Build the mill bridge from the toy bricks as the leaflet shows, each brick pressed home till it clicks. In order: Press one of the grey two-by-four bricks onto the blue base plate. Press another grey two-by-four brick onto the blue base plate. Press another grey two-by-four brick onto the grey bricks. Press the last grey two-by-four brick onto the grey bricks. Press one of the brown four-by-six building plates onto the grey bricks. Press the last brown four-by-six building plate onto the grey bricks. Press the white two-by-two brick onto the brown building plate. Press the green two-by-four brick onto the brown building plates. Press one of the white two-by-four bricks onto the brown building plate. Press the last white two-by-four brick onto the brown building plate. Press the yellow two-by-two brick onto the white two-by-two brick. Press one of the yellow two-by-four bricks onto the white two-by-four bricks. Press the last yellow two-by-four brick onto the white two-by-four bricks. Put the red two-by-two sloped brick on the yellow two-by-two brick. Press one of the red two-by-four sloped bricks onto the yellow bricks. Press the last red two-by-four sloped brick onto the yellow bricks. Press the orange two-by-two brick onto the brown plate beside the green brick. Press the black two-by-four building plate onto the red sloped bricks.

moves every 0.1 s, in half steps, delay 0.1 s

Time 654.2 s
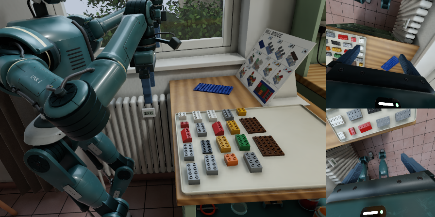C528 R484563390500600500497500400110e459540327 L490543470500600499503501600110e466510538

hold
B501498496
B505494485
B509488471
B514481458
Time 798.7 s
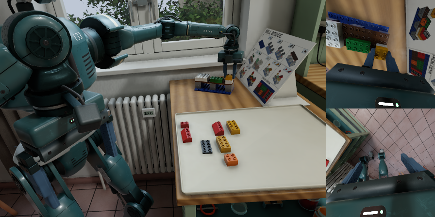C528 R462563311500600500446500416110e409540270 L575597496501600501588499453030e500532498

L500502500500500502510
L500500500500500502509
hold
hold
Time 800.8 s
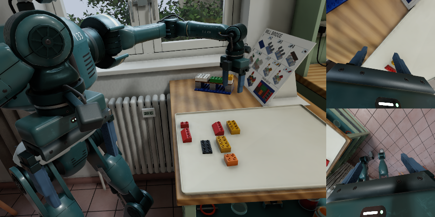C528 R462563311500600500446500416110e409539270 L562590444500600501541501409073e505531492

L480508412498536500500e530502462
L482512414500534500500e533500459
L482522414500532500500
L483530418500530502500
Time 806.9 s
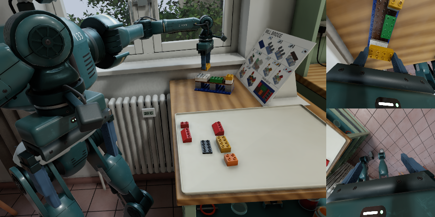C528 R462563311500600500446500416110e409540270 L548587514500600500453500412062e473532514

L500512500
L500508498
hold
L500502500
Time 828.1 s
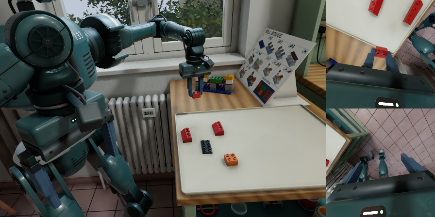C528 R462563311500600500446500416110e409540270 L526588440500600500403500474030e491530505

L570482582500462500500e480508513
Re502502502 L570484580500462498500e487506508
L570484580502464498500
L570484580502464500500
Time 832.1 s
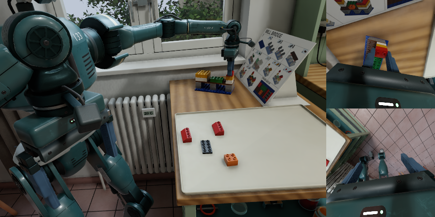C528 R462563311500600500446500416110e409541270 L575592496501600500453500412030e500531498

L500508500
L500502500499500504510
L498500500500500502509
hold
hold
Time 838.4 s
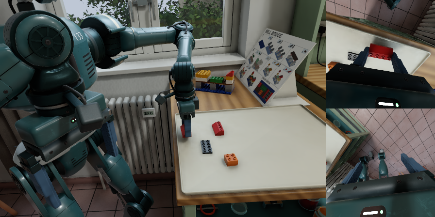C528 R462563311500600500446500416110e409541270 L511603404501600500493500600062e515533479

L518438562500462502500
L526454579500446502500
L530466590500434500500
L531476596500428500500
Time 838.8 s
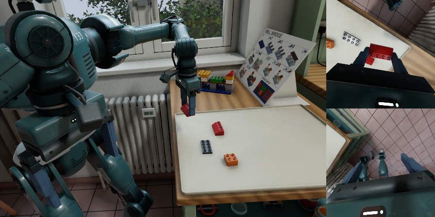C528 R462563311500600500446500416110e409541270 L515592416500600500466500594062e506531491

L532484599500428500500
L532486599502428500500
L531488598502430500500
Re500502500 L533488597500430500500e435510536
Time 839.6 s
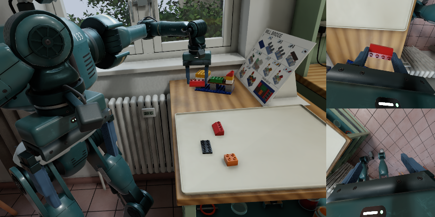C528 R462563311500600500446500416110e409540270 L530584463500600499400500505062e474532514

L532486599502428498500e472510508
L532486599500428500500
L533488597500430500500
L532488599502430500500
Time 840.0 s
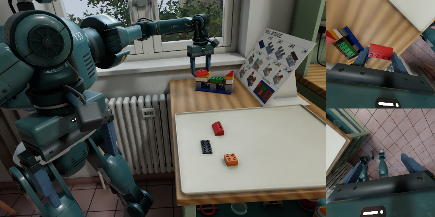C528 R462563311500600500446500416110e409540270 L537581482500600499409499458062e470533515

L532488599502432498500
L533494597502442498500e513502496
L531500592502454500500
L527512573502472500500
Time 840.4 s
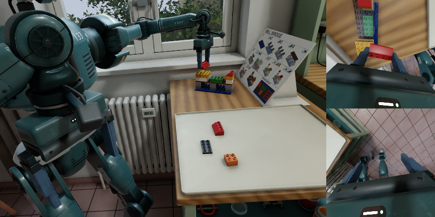C528 R462563311500600500446500416110e409540270 L544579503500600500441500419062e470533515

L517524547502488498500
L509524522
L503518507
L502512500
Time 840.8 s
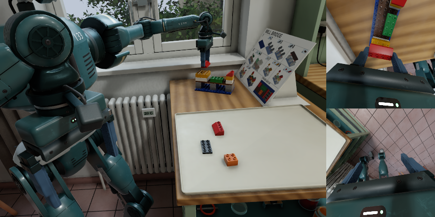C528 R462563311500600500446500416110e409540270 L548583515500600500454500411062e473532514

L500508498
hold
hold
L500500500
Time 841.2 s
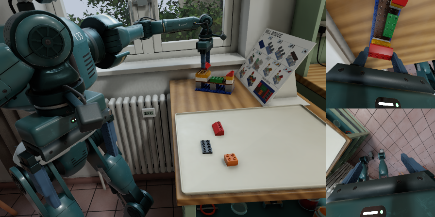C528 R462563311500600500446500416110e409540270 L548585515500600500453500412062e473532514

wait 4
L502512500500500502500
L502524502
L502524502
L500520500
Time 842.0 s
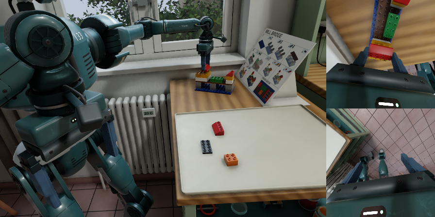C528 R462563311500600500446500416110e409540270 L548588515499600500453500412062e473532514

L500516500
L500514500
L500522500
L500532500
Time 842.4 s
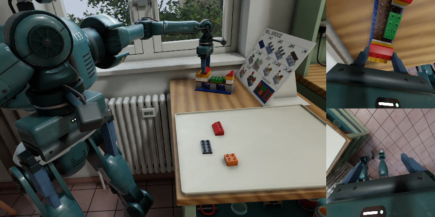C528 R462563311500600500446500416110e409540270 L548591515500600500453500412062e473532514

L500538500498500500500
L500538500
L500538500500500502500
L500536500501500506500
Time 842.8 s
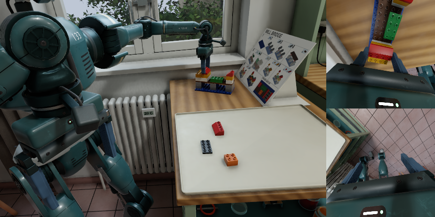C528 R461563310500600501446501416110e409540270 L548592515501600500453501412063e474532514

L500524500
L500514500500500502500e500508500
L500512500
hold
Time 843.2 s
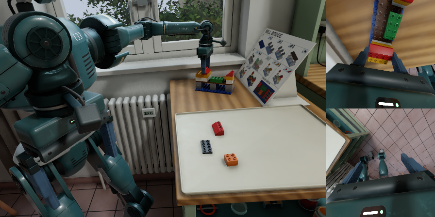C528 R462563311500600500446500416110e409540270 L548592515500600501453500412062e474533514

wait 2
L500506500
L500502500498502502510
L500500500498502502509
L500498500500500500500
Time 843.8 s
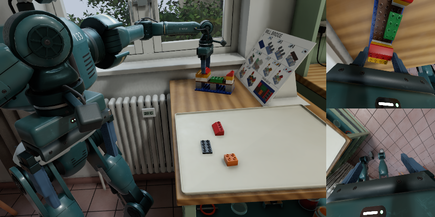C528 R462563311500600500446500416110e409540270 L548592515500600500453500412069e473533514

hold
L500498500
L500486500
L500472498
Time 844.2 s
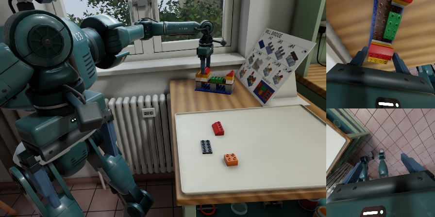C528 R462563311500600500446500416110e409540270 L548591515500600500453500412071e473533514

L499464484
L498464465500498500503
L496476437500494500500
L494488414500492502500
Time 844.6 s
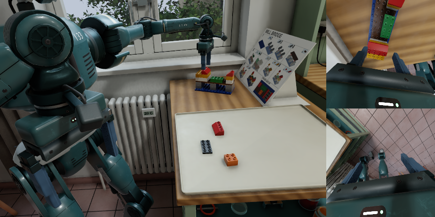C528 R462563311500600500446500416110e409540270 L548584511500600500453500412072e473532514

L494498402500490502500e513504494
L494504398500486500500e515506494
L494508398500484500500
L492510399498486500500
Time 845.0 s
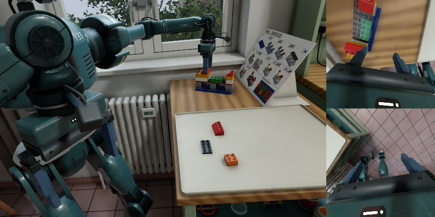C528 R462563311500600500446500416110e409540270 L546583488500600501462500407074e477532513

L492510399498486500500
L494510400500484500500
L494508398500484500500
L494508400500486500500
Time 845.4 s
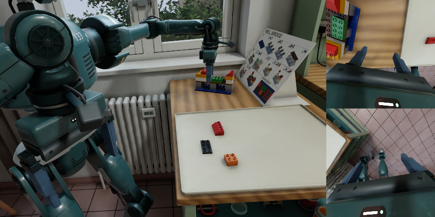C528 R462563311500600500446500416110e409540270 L545585468500600500472500404074e482531510

L494508400500486500500
L494508400498486500500
L494508400498486500500
L494510400500484500500e559494449
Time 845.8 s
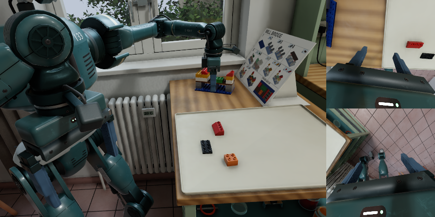C528 R462563311500600500446500416110e409540270 L543587446500600500482500402074e494531503

Re500496500 L494512400500484500500e560490443
L494518402500486500500
L497528406500488500500
L495540416498490500500
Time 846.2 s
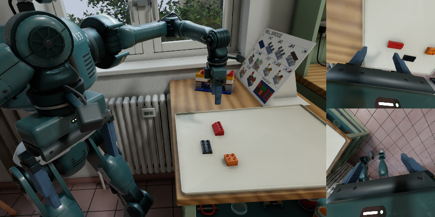C528 R462563311500600500446500416110e409539270 L542590424500600500494500400074e507529490

L497548443498494500500
L499548469
L500538488500498498500
L500522498
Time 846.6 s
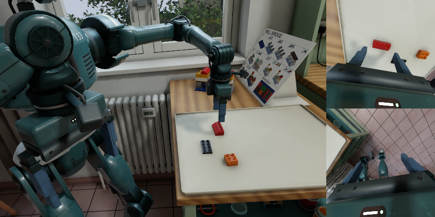C528 R462563311500600500446500416110e409539270 L541601410499600500499500400074e515532479

L500510500
hold
hold
hold
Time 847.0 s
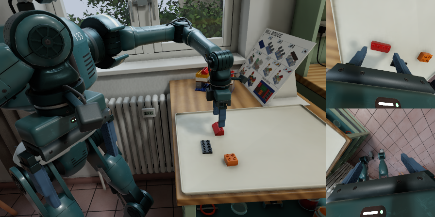C528 R462563311500600500446500416110e409539270 L541603410500600500499500400074e515533479

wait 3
L500516500
L500532502498502502500
L498540500
L500538500500500500500
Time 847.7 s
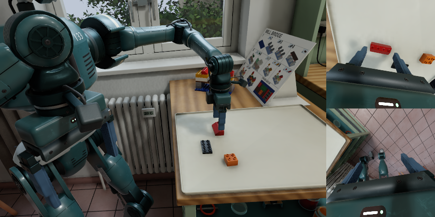C528 R462563311500600500446500416110e409539270 L541609410499600499499499400074e515535478

L500528500
L500516500
L500508500
hold
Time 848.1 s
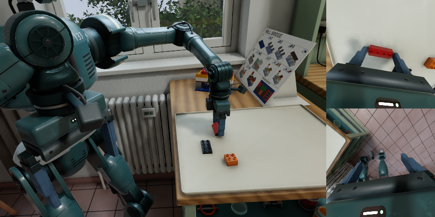C528 R462563311500600500446500416110e409539270 L541613410500600500499500400074e515536478

hold
L500500500500500500460
L500500500500500500460
L500500500500500500460
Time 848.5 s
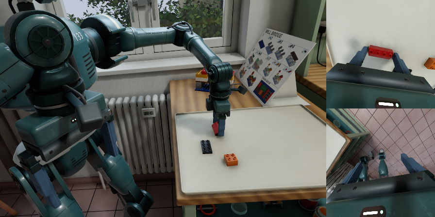C528 R462563311500600500446500416110e409539270 L541613410500600500499500400068e516536477

L500500500500500500460
L500500500500500500490
L500500500500500500490
L500500500500500500490
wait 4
L500482500
L500462502
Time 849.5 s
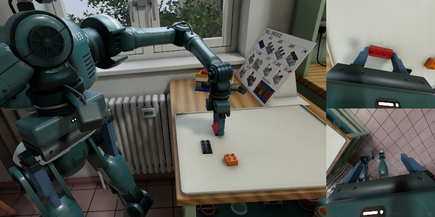C528 R462563311500600500446500416110e409539270 L541613410500600500499500400062e516536477

L499440508
L499424518500502500500
L499426542500506500500
L499436569500510502500
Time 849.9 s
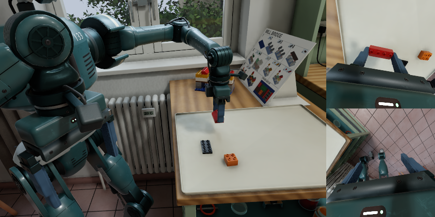C528 R462563311500600500446500416110e409539270 L541599413500600499498499400062e514533481

L500452587500512502500
L500466597500512500500
L499478603502514500500
L501482604502514500500
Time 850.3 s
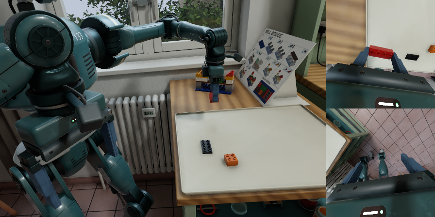C528 R462563311500600500446500416110e409539270 L541589433500600499489499401062e503530495

L501484604500514500500
L501486606500514500500
L501486606500514500500
Re498500500 L499486605502516500500e442512531
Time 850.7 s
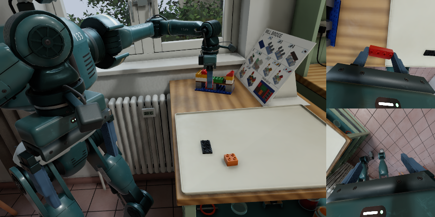C528 R462563311500600500446500416110e408539270 L541585456500600499478499403062e488531507

L499484605502516500500
L501486604500514500500
L501486606500514500500
L501484606502514500500
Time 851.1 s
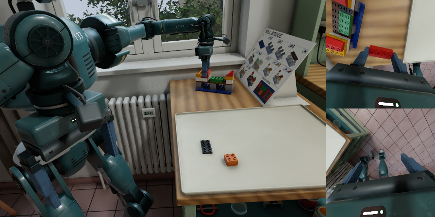C528 R462563311500600500446500416110e408539270 L542582480500600499467499406062e476533513

L501486604502514500500
L501488606502514500500e477506506
L501492606500514498500e481508505
L500500599500510500500e491502503
